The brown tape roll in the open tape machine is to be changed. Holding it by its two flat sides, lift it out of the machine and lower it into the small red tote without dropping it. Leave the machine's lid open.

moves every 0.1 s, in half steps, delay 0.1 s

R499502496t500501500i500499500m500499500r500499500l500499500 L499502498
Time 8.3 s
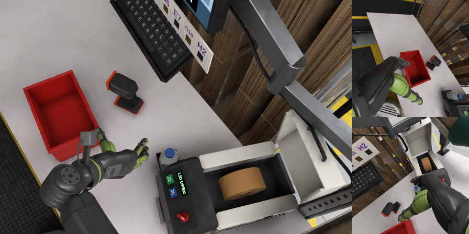C564 R481685324493558581594531486096t515488623i521606624m504606625r487607622l472604602e500661226 L383711350579561502532462413096t515512623i521394624m504394625r487393622l472396602e289715317

R506504492499502498500t500503501i500498501r500496500l500497502
R516506486499504496500t500513503i500494502m500496500
R529510475499508492500t500502501i500498501
R545512463498510488500
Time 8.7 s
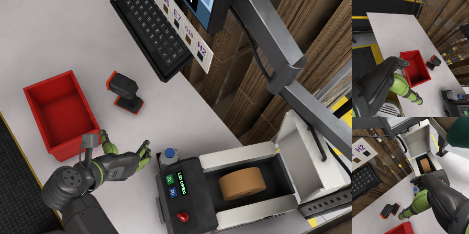C564 R485686321497559581594528483091t515496625i521601626m504603625r488603622l472602604e501663224 L383711350579561502532462413096t515512623i521394624m504394625r487393622l472396602e289715317

R560516452497514486500
R570518444497516484500
R575516440497516484500
R576516438495516485500
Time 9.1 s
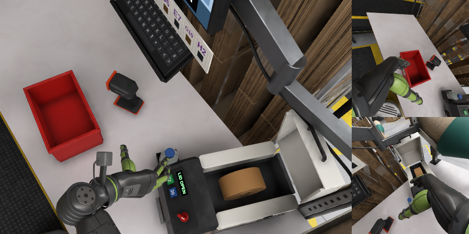C564 R500689310511560579595518473096t515492624i521602625m504602625r488603622l472601604e507674217 L383711350579561502532462413096t515512623i521394624m504394625r487393622l472396602e289715317

R576514438492516488500
R575510442493518492500e516558473
R573508447494518496500e512554481
R568512453493518498500e510548486
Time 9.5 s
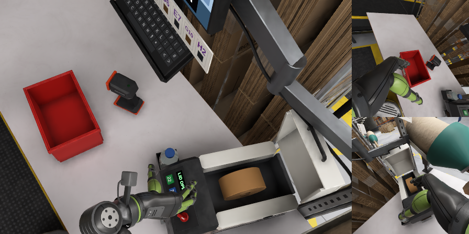C564 R516692299524563574592510462096t515492624i521602625m504602625r487603622l472601604e513691212 L383711350579561502532462413096t515512623i521394624m504394625r487393622l472396602e289715317

R565520463495518498500e502530480
R565528467497516499500
R564536471500516500500
R560548479503516501500
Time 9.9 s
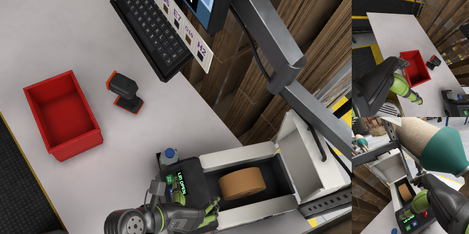C564 R530697292532565569587509451096t515492624i521602625m504602625r488603622l472601604e511695204 L383711350579561502532462413096t515512623i521394624m504394625r487393622l472396602e289715317

R560560490504516501500
R560570503506514500500
R556576515506516500500
R553578526506520500500
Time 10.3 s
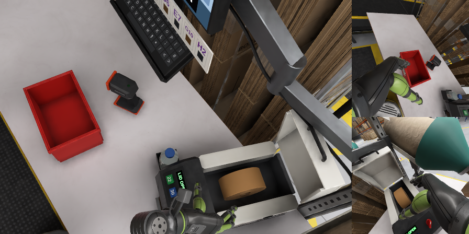C564 R542709292538562568582512444096t515492624i521602625m504602625r487603622l472601604e509694200 L383711350579561502532462413096t515512623i521394624m504394625r487393622l472396602e289715317

R551578537504522501500
R549576544501526502500
R546570548496530501500
R545562550494532502500
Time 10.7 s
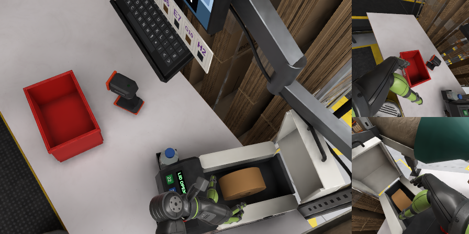C564 R555727301551562560569513428096t515492624i521602625m504602625r487603622l472601604e516703216 L383711350579561502532462413096t515512623i521394624m504394625r487393622l472396602e289715317

R542552547491532503500
R538542542486532503500e502584616
R530530538486528503500e492556606
R524520534485524501500e488528593
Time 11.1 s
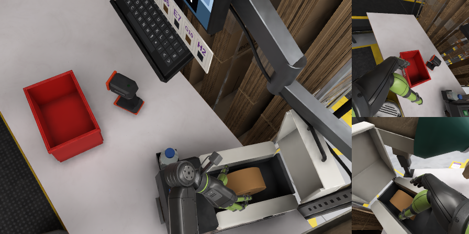C564 R564736311561568541550507414096t515492624i521602625m504602625r487603622l472601604e517721240 L383711350579561502532462413096t515512623i521394624m504394625r487393622l472396602e289715317

R519512523487518500500e489508572
R512506515492512501500e491498554
R507504508496508499500e493496530
hold
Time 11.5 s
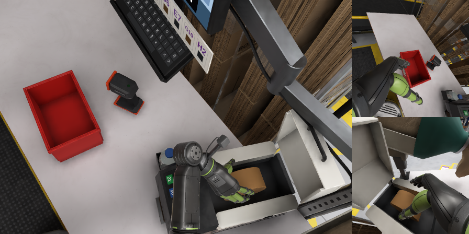C564 R568738315564571529541500409096t515492624i521602625m504602625r487603622l472601604e515722251 L383711350579561502532462413096t515512623i521394624m504394625r487393622l472396602e289715317

hold
hold
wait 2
R495500498
hold
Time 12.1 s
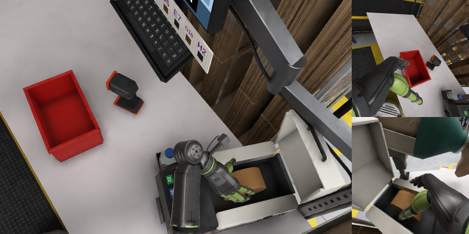C564 R568738315565571529541500409096t515492624i521602625m504602625r487603622l472601604e515722251 L383711350579561502532462413096t515512623i521394624m504394625r487393622l472396602e289715317

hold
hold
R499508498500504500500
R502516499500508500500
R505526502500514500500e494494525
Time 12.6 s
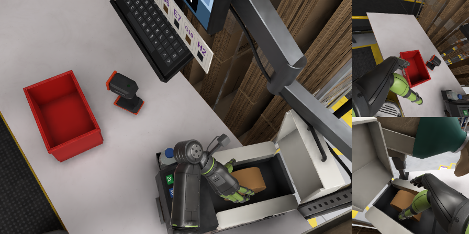C564 R568740315565571527538500408096t515492624i521602625m504602625r487603622l472601604e515723252 L383711350579561502532462413096t515512623i521394624m504394625r487393622l472396602e289715317

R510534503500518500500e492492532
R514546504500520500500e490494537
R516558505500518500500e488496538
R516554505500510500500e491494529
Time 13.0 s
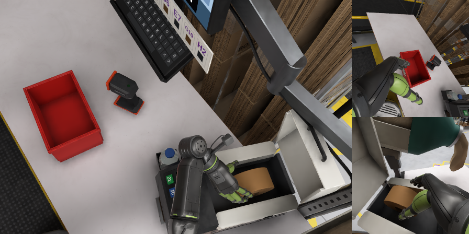C564 R572750315569571518525500403096t515492624i521602625m504602625r487603622l472601604e512723259 L383711350579561502532462413096t515512623i521394624m504394625r487393622l472396602e289715317

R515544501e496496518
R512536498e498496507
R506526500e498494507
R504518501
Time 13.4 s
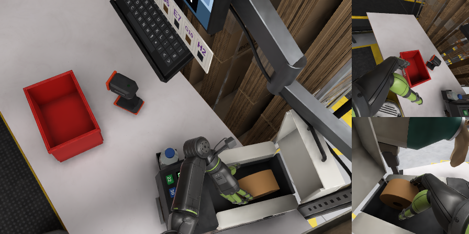C564 R574757315569570516523499403096t515492624i522604625m504604625r487603622l472601604e512723261 L383711350579561502532462413096t515512623i521394624m504394625r487393622l472396602e289715317

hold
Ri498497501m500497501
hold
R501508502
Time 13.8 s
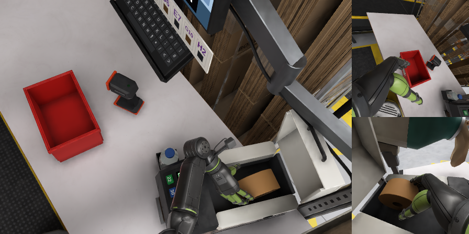C564 R575757316570570516523499403096t515491624i523604625m505604625r487603622l472601604e511723262 L383711350579561502532462413096t515512623i521394624m504394625r487393622l472396602e289715317

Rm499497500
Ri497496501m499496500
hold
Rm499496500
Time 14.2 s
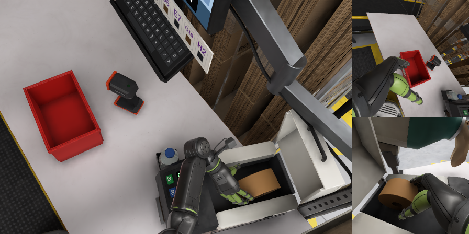C564 R575757316569570516523499403096t515491624i522603625m504603625r487603622l472601604e511723262 L383711350579561502532462413096t515512623i521394624m504394625r487393622l472396602e289715317

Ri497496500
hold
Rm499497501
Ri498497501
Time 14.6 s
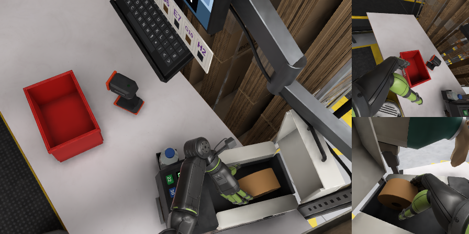C564 R575757316569570516523499403095t515491624i520602625m504601625r487603622l472601604e511723262 L383711350579561502532462413096t515512623i521394624m504394625r487393622l472396602e289715317

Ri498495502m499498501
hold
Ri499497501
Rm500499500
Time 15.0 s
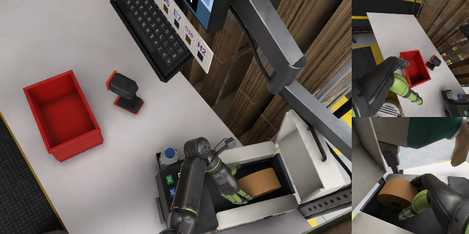C564 R575757316569570516523499403094t515491624i520601626m503601626r487603622l472601604e511723262 L383711350579561502532462413096t515512623i521394624m504394625r487393622l472396602e289715317

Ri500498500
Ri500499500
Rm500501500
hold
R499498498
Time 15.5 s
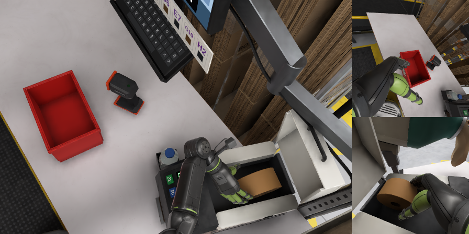C564 R575758316569570516524499403095t515491624i521601625m503601626r487603622l472601604e511723262 L383711350579561502532462413096t515512623i521394624m504394625r487393622l472396602e289715317

R501486496501498504500m501501500
R506480492499494509500e507476491
R514480487498490511500i501501500e510472486
R526486483496488514500i501502500e509478489
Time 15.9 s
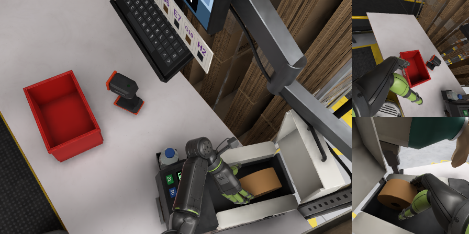C564 R576755315565574518526500404095t515491624i520600626m504602626r487603622l472601604e513720260 L383711350579561502532462413096t515512623i521394624m504394625r487393622l472396602e289714317

R535494486497488516500e504482494
R540502493496492514500
R540508501496494508500
R534510507499496503500
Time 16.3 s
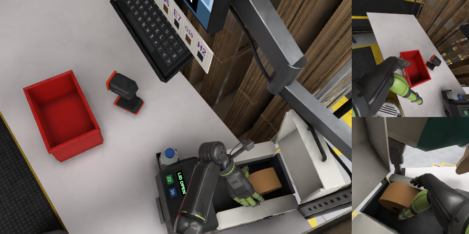C564 R584755313556581520533500406096t515491624i521602625m504602626r487603622l472601604e512718262 L383711350579561502532462413096t515512623i521394624m504394625r487393622l472396602e289715317

R529508509
R517504507
R504502501
hold
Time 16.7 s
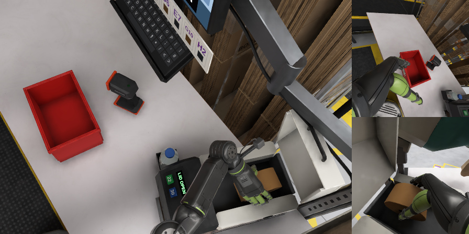C564 R590756315555581520534500406096t515491624i521602625m504602626r487603622l472601604e510718267 L383711350579561502532462413096t515512623i521394624m504394625r487393622l472396602e289715317

hold
hold
Rt500506500i500497500m500496499r500495500l500496502
hold
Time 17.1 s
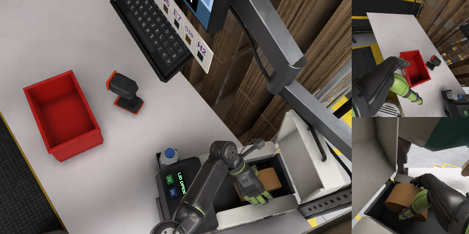C564 R590756315555581520534500406094t515493624i521601626m504601626r488602622l472601604e510718267 L383711350579561502532462413096t515512623i521394624m504394625r487393622l472396602e289715317

R497500499t500505500i500496500m500496500r500495500
Rt500505500i500496500m500494500r500495500l501497501
Rt500506500i500496500r500495500
Ri500497500m500495500r500495500
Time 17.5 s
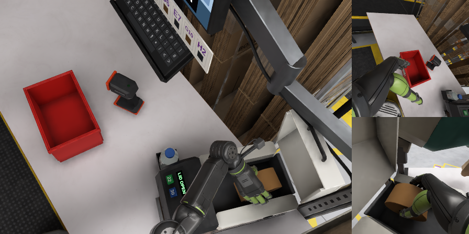C564 R590756315555581520534500406079t515500624i521595626m504594625r488594622l473596607e510718267 L383711350579561502532462413096t515512623i521394624m504394625r487393622l472396602e289715317

Rt500505500i500497500m500495500r500495500l500492503
Rt500505500i500497500m500495500r500495500l500488503
Rt500502500i500497500m500495500r500495500l500489502
Rt500499500i500497500m500495500r500495500
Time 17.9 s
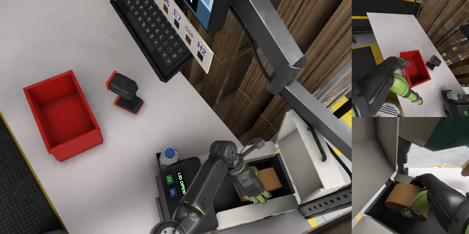C564 R590756315555581520534500406071t515504624i521592626m504589625r488588622l473585609e510718267 L383711350579561502532462413096t515512623i521394624m504394625r487393622l472396602e289715317

Rt500499500i500497500m500495500r500495500l500502500
Ri500497500m500495500r500495500
Ri500497500m499500500r500495500
Ri500497500r500501500
Ri500496500m500501500r500501500
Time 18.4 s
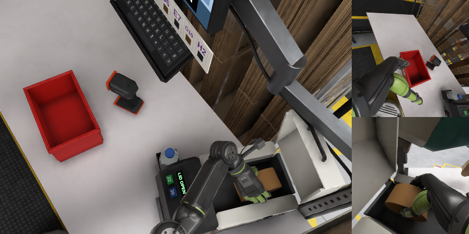C564 R590756315555581520534500406069t515502624i521587626m504586625r488584622l473587609e510718267 L383711350579561502532462413096t515512623i521394624m504394625r487393622l472396602e289715317

hold
Ri500496500
Rt500512501m500497500r500499500
Rt501524499i500490499m500494499r500497500l500499500
Rt502533497i500485499m500491499r500496500
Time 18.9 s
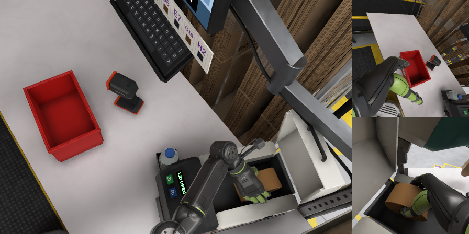C564 R590756315555581520534500406065t515506625i521586625m504586625r488585622l473586609e510718267 L383711350579561502532462413096t515512623i521394624m504394625r487393622l472396602e289715317

Rt501531496i500484499r500495500
Rt501531496i500482499m500490499l500499500
Ri500482498
hold
Ri500483498l500499500
hold
R496498495 L494502496
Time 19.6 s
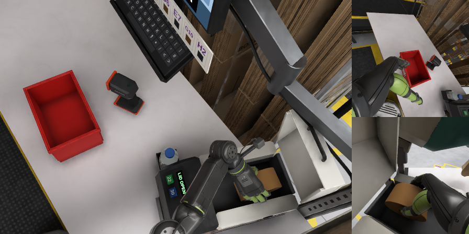C564 R590756315555581520534500406064t516506625i521585625m504585625r487585622l473585609e510718267 L383711350579561502532462413096t515512623i521394624m504394625r487393622l472396602e289715317

R490486495 L486502490
R479472495 L477502483
R464446493 L463502473
R449424494e515464471 L450502466
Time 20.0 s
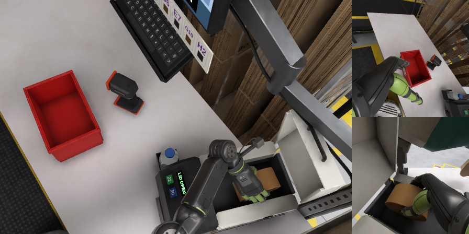C564 R587754315555581520534500406064t514506625i520585625m504585626r487585622l473585609e512717263 L381711348579562502532462413096t515512623i521394624m504394625r487393622l472396602e285715314

R437406496502498499500e514458472 L443502465
R430406499502496499500l500498500e507452478 L448502465
R426416507502492499500e505456479 L460504471
R422424512502488499500e503460484 L472504480
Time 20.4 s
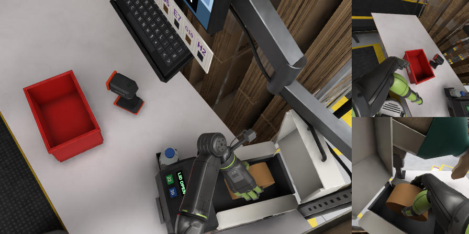C564 R575736315555581521536500407064t514506625i520585625m504585626r487585622l473585609e514709256 L370711341579561502532462413096t515512623i521394624m504394625r487393622l472396602e275715307

R415432523502482499500e500460487 L485502488
R407444532504476499500t504532495l499497501e497452492
R404458540506470498500e496456495 L496502499
R403468544506466498500e496468499
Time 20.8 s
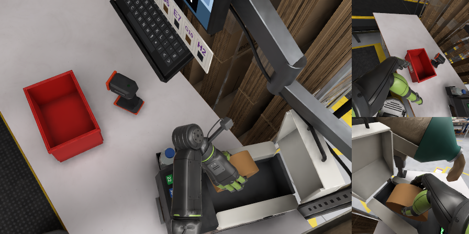C564 R557724321552580530549501413064t514506625i520585625m504585626r487585622l472585609e514701254 L368711339579561502532461413096t515512623i521394624m504394625r487393622l472396602e274715305

R406480547506464498500l500499500e495484510
R409488550506462498500e495488510 L497502497
R412494552505460496500e494490515
R413496549505462496500e493490517
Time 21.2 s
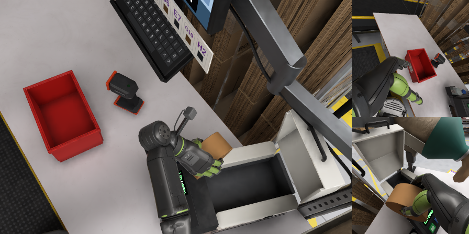C564 R537722332542578546571503430064t514506624i520585625m504585626r487585622l473585609e514699255 L368711339579561502532461413096t515512623i521394624m504394625r487393622l472396602e274715305

R411496550506462498500e492490520
R411496550506462498500e491490522
R408496551506462498500e488490527
R405496550506464498500e487490530
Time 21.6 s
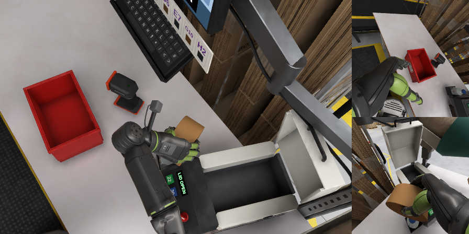C564 R518722344529576558588503453064t514506624i520585625m504585626r487585622l472585609e512699260 L368711339579561502532461413096t515512623i521394624m504394625r487393622l472396602e274715305

R402498549506464498500e483488536
R402498549506466498500e480486539
R404500546506468498500e476486542
R403500544504470499500e473486545
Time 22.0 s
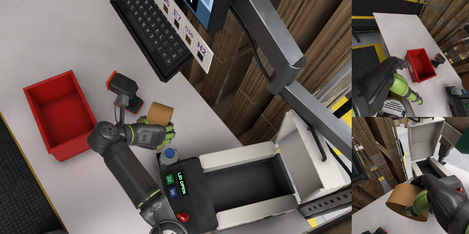C564 R497723355513574566597503477064t514506624i520585625m504585626r487585622l473585609e508697268 L368711339579561502532461413096t515512623i521394624m504394625r487393622l472396602e274715305

R401500543504472501500e468488549
R398500542504474501500e464488550
R399502539504476499500t505532496l499497501e461488552
R399500539504478499500e457488553
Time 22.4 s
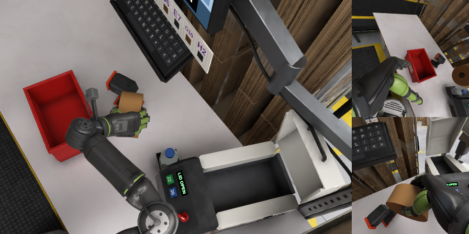C564 R475725366500573569600503497064t514506624i520585625m504585626r487585622l472585609e501696279 L368711339579561502532461413096t515512623i521394624m504394625r487393622l472396602e274715305

R399502537504480499500e453488552
R399504537504480501500r501495499l500499500e448490552
R398504535504482501500e444494551
R397502533504484499500e437494551
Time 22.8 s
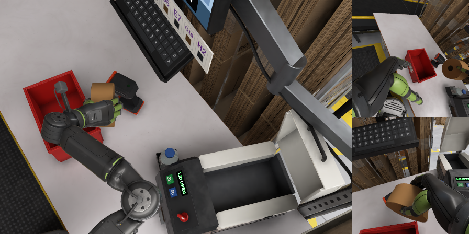C564 R453726375490571569599502513064t515506625i520585625m504585626r487584622l472584609e489696291 L368711339579561502532461413096t515512623i521394624m504394625r487393622l472396602e274715305

R397504533504484499500e434494548
R397506533504484501500e431494545
R401510532503484501500e432498541
R403516531503484501500e428502537
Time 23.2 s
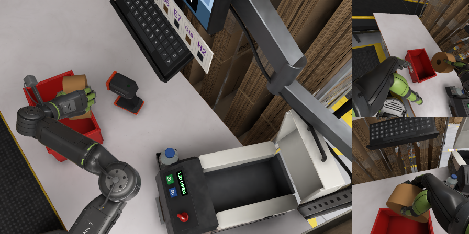C564 R430728383482570569597501524064t515506625i520585625m504585626r487584621l472584609e475697301 L367711339579561502532461413096t515512623i521394624m504394625r487393622l472396602e274715305

R415524529504488499500
R430530524504490499500
R457526515503494501500
R479522505
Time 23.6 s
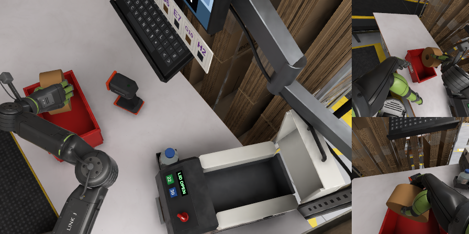C564 R412735390477570568594499533064t515505625i520585625m504584626r487584621l472584609e462700307 L367711339579561502532461413096t515512623i521394624m504394625r487393622l472396602e274715305

R496512499
Rt503532496r500495500l501498500
hold
hold
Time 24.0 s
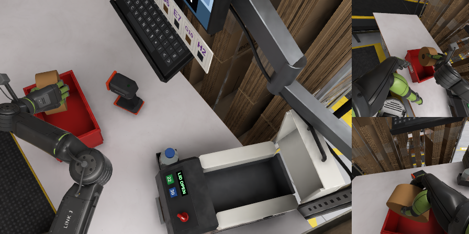C564 R410738391476570568594500533064t515505625i520585625m504584626r487584621l472584609e461702308 L368711339579561502532461413096t515512623i521394624m504394625r487393622l472396602e274715305

hold
hold
R504494494
R506494494 L502502495
hold
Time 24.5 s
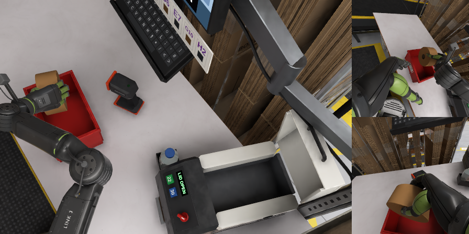C564 R410738390476570568594500533064t514505625i520584625m504584626r487584621l473584609e461702307 L367711339579561502532461413096t515512623i521394624m504394625r487393622l472396602e274715305

hold
L501502496
hold
R502504495
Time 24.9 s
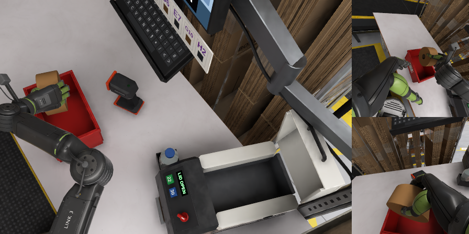C564 R411737390476570568594500533064t514505625i520584625m504584626r487584621l473584609e462702307 L367711339579561502532461413096t515512623i521394624m504394625r487393622l472396602e274715305

R503518497
R503542497
R503564497
R501582497
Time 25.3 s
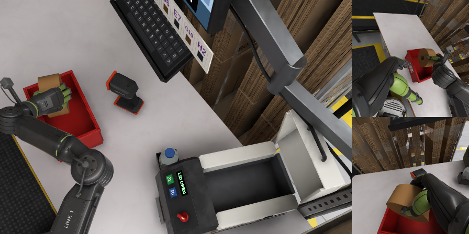C564 R411747390476570568594500533064t514505625i520584625m504584626r487584621l473584609e461706308 L367711339579561502532461413096t515512623i521394624m504394625r487393622l472396602e274715305

R503594497
R503596497
R503592497
R502574495
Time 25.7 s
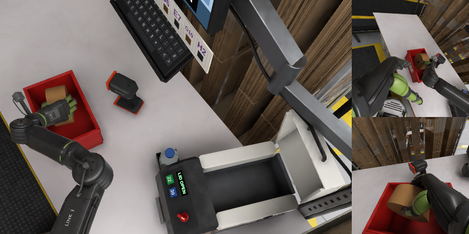C564 R411768391476570568594500534064t514505625i520584625m504584626r487584621l473584609e459718308 L367711339579561502532461413096t515512623i521394624m504394625r487393622l472396602e274715305

R502554495
R501536496
R501522496t505532496i500484499m501491498
R502514495
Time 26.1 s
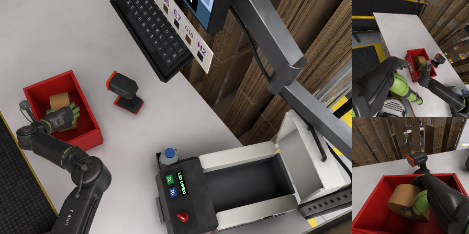C564 R411778391476569568594500534064t514505625i520584625m504584626r487584621l473584609e457724308 L367711339579561502532461413096t515512623i521394624m504394625r487393622l472396602e274715305

hold
hold
hold
hold
R502502499t501517499i500492499m500496499r500498500l500499500
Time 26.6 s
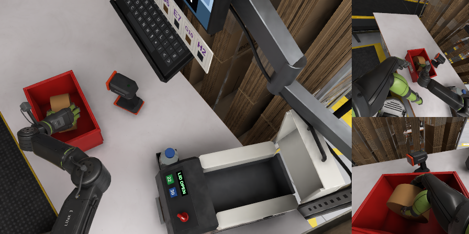C564 R411778391476569568594500534064t516505625i520584626m504584625r487584621l473583609e457724308 L367711339579561502532461413096t515512623i521394624m504394625r487393622l472396602e274715305

R502500499t499500500i500499500m500500501r500501500l500501500
Rt499498500i500502500m500502500r500502500
R502498495t500497500i500505500m500504500r500505500l501502500
R503498497t501492500i500511500m500512499r500513500l500511498
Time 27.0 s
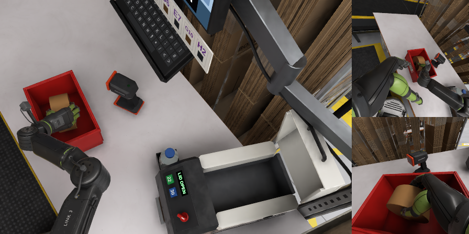C564 R410778391476569568594500534071t515500624i520586626m504586625r487586621l473585609e457724308 L367711339579561502532461413096t515512623i521394624m504394625r487393622l472396602e274715305

R503496497t501487499i500515500m500519500r500519500l499516495
R503486497t501486497l499514495
R502472493t500494499l499509496
R504452488t499500500i501503499
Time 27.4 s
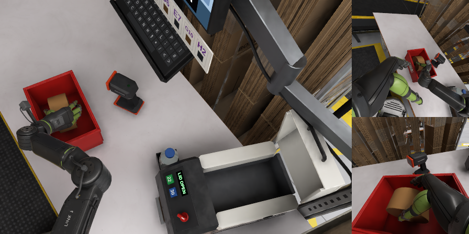C564 R411774390476569568594500533096t516486622i520602626m504604626r487604621l472601604e458722308 L367711339579561502532461413096t515512623i521394624m504394625r487393622l472396602e274715305

R504436482i501503499
R508422474t500502501
R514416466
R514424461
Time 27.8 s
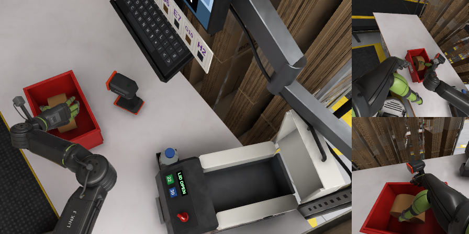C564 R413758385476569568594500533096t515488623i521602625m504605626r487605621l472602604e465712307 L367711339579561502532461413096t515512623i521394624m504394625r487393622l472396602e274715305

R513434464
R511452471
R508468480
R504486488
